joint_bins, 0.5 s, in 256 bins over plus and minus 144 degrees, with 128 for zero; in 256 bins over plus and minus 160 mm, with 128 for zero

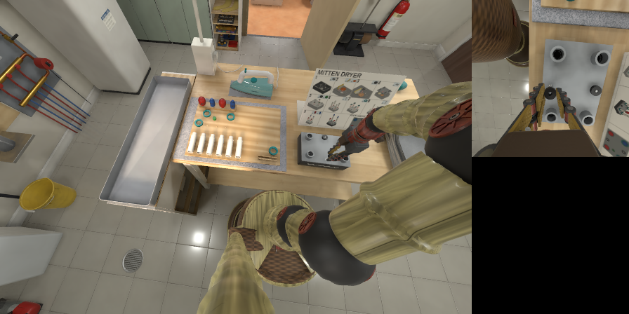R joints 37 -8 32 114 0 42 -130, 353 -245 115, 0 0 -100, 100 5 0, 25. Torso joints 216. Base. Camera 32 192 797, 38 2 -92, 6 -100 0

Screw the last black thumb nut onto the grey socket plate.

128 128 128 128 128 127 124 2 128 128 128 128
